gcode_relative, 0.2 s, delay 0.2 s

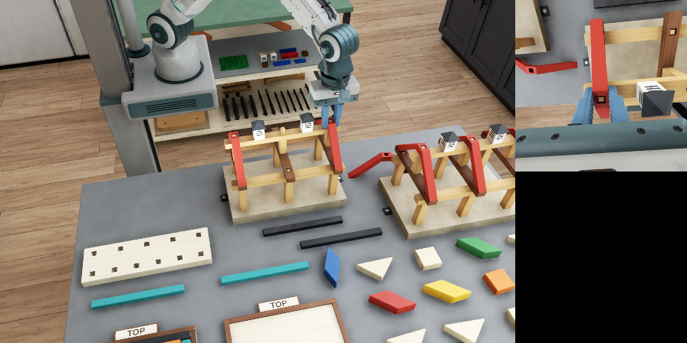R 434 -462 1082, 0 -1 -100, -100 -1 0, 19. Base. Camera 118 -1283 1816, 10 68 -73, 98 -18 -4

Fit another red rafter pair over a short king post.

G91 G1 X0.0 Y0.1 Z0.0 A-0.3 B0.0 C0.3 S39.7
